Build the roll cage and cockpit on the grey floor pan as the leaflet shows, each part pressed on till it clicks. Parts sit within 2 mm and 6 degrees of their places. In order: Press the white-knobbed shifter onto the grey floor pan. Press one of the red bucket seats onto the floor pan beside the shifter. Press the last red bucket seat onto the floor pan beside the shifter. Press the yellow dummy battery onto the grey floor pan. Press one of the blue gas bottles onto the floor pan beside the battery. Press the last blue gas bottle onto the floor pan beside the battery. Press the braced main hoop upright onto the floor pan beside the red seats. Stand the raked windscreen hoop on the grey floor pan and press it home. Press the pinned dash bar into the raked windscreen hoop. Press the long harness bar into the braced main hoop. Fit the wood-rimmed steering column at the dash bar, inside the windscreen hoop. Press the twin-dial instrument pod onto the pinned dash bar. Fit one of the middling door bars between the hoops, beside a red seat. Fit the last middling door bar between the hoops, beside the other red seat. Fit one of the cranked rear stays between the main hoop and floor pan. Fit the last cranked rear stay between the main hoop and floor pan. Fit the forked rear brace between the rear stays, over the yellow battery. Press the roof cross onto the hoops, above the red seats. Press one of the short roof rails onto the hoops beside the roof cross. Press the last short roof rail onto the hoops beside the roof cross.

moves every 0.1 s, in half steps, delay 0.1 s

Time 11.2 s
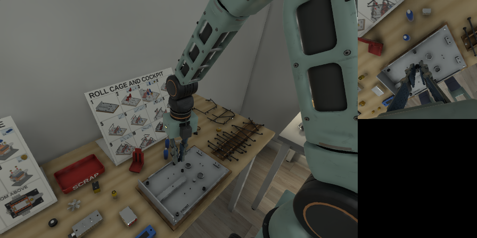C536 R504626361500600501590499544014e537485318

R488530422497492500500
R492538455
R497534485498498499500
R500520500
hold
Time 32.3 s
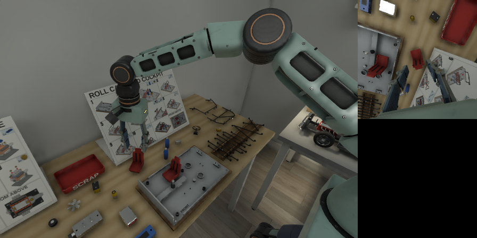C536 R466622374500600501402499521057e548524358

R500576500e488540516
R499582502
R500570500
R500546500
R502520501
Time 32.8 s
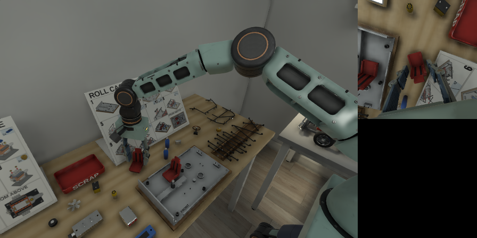C536 R466640374500600500402500521057e545533361

R500506500
R500500500
hold
R500500500500500500460
R500500500500500500460
R500500500500500500460
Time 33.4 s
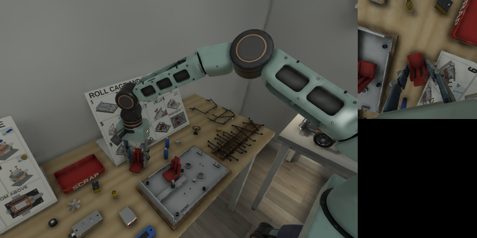C536 R466641374500600501402499521044e545533361

R500500500500500500460
R500500500500500500490
R500500500500500500490
R500500500500500500490
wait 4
R500482500
R500460500500502500500
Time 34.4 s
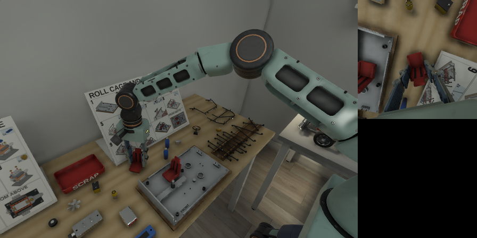C536 R466641374500600501402499521043e545533361

R501432498500508500500
R507416495500516500500
R523420480500520500500
R544436466498522499500
R567464456500522497500
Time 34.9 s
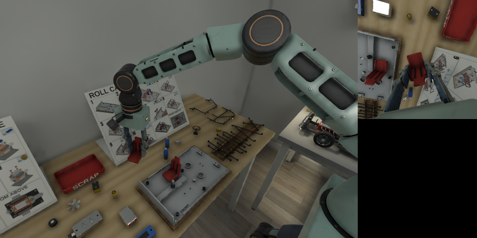C536 R469622371499600501406498533043e552517357

R584488452498524499500
R594500449498524499500e561434484
R597500452498524499500
R596502453498522499500
R597506452498524499500
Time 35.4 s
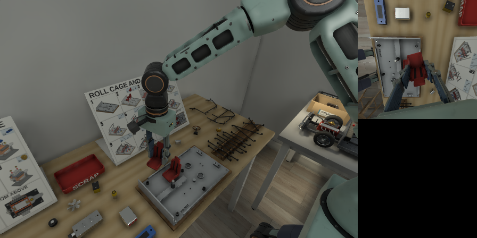C536 R493619359499600501415498553043e568499351

R594514455497522498500
R589526458498522496500
R566544468498520499500
R543558478498516499500
R520554490498510499500
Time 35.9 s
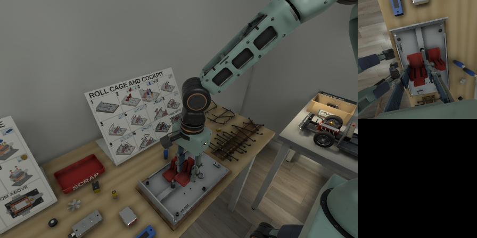C536 R515627348499600501428499569043e573492345

R505538497
R500518500
R500504500
hold
hold
hold
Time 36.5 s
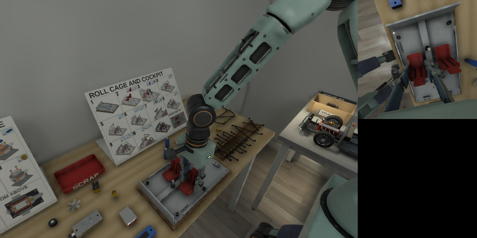C536 R516634347499600500430500571043e570494346

hold
R499506502500502500500
R499510502
R500510500
R500506500
R500508500
R500510500
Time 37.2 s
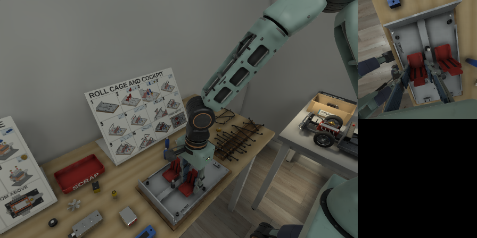C536 R516636347499600500430499572043e569495347

hold
hold
hold
R500506500
R500510500
R500514500
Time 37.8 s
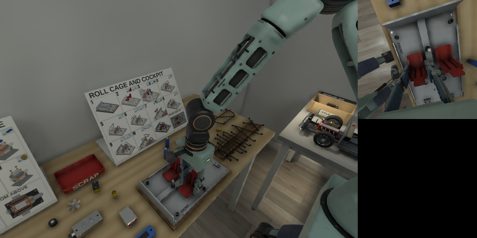C536 R516637347499600500430499572043e568496347

R500516500
hold
hold
R500506500
R500498500
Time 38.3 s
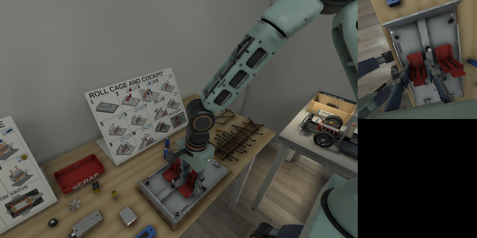C536 R516637347499600500430499572043e568496347

R500496500
hold
hold
R500498500500500500510
R500500500500500500508
hold
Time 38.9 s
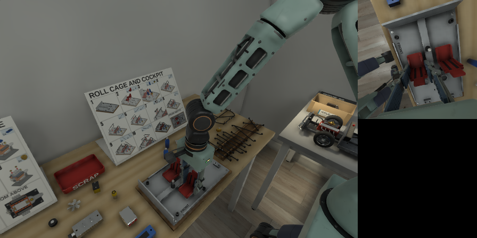C536 R516637347499600501430499572051e568496346

hold
hold
R500482500
R500462500
R502434501
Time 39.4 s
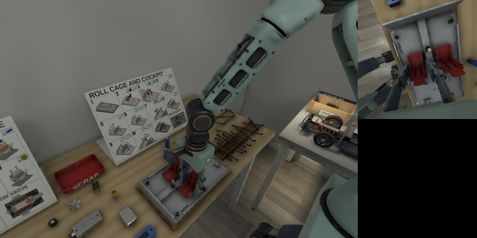C536 R516634347499600500430499572051e571494345

R496418499
R474418500499504502500
R448432502495506503500e514494498
R419460502493508505500e484518520
R402486502493510505491
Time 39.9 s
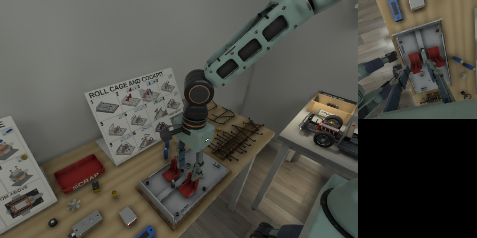C536 R508615347497600499433499574051e576490342

R395498501493510505500
R394500503494510508500
R394500503495510509500
R394502503495510509500
R394502503495510509500
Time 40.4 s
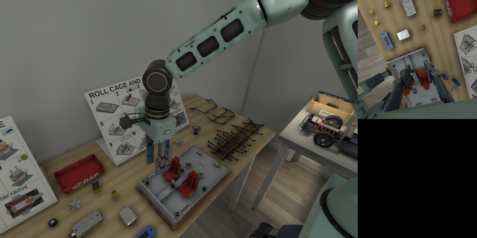C536 R480614348492599494440500580042e560502349

R395502504495510509500
R394504503495510509500
R396510502497510510500
R398522504497510510500
R406538503497510510500
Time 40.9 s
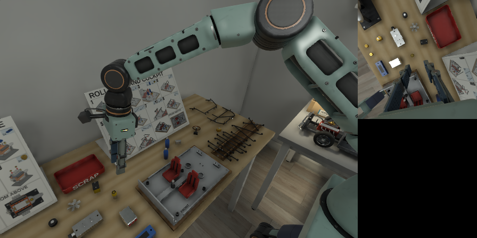C536 R455615349485598490447500585042e547515349

R425560502497510510500
R450572502498510509500
R473566502499506507500
R489548501498504506500
R497524500499502504500
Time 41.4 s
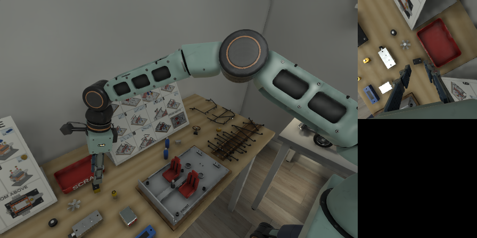C536 R437632349478597489454500589042e534533348

hold
hold
R500500500
R500504500
R497520495
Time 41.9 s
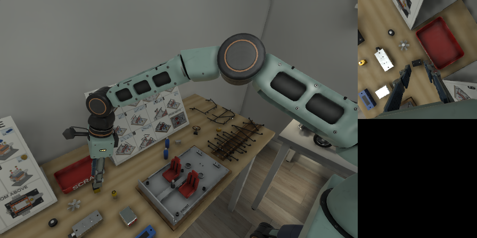C536 R437633349477597489454499589042e535533349

R493538492
R491544493
R491536495
R494518498502500501500
hold
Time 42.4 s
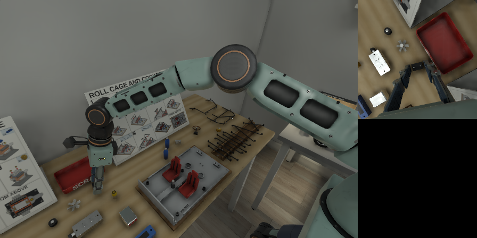C536 R435642348477597489454500589042e532539348

hold
hold
R502500501500500500460
R500500500500500500460
R500500500500500500460
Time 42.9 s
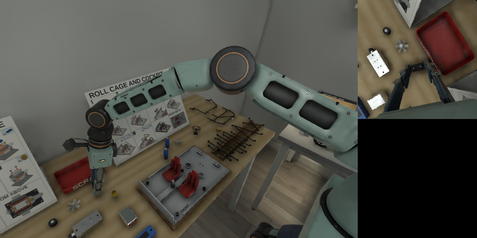C536 R435642348476597489454499589038e532539347

R500500500500500500467
hold
hold
hold
hold
R500480500
